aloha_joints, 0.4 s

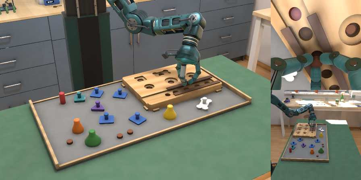R joints -44 35 69 -41 -102 -99, 483 283 74, 1 -1 -100, -68 73 -1, 15, tips 0 -15 152, 15 8 152, -14 8 152. Torso joints 716. Base. Camera 1495 -284 699, -82 28 -50, 33 94 -2
[-0.760, 0.614, 1.211, -0.724, -1.772, -1.729, 0.10, 0.000, -0.015, 0.152, 0.015, 0.008, 0.152, -0.014, 0.008, 0.152, 0.716, 0.000, 0.000, 0.000]

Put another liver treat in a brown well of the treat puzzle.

[-0.849, 0.757, 0.898, -0.704, -1.696, -1.545, 0.00, 0.000, -0.006, 0.147, 0.002, 0.001, 0.145, -0.001, 0.001, 0.145, 0.716, 0.000, 0.000, 0.000]
